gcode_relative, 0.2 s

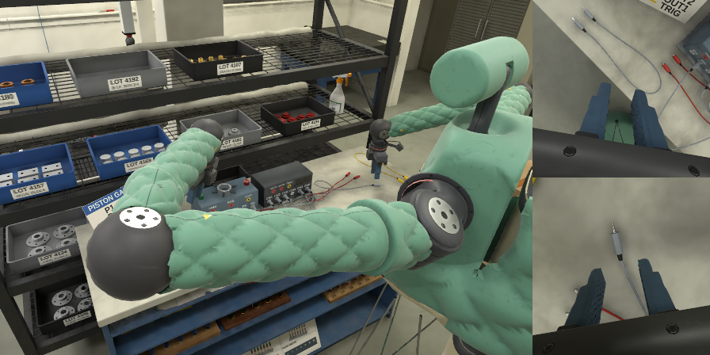R 422 -527 69, -6 -4 -100, -65 76 1, 36. L 654 303 312, 26 5 -97, 18 -98 0, 23. Camera -20 901 957, 49 -68 -55, -80 -60 3

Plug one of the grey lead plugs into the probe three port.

T1 G91 G1 X-1.2 Y-2.0 Z-8.9 A-0.1 B0.0 C-0.2 S36.5
T2 G91 G1 X0.6 Y-0.4 Z-0.3
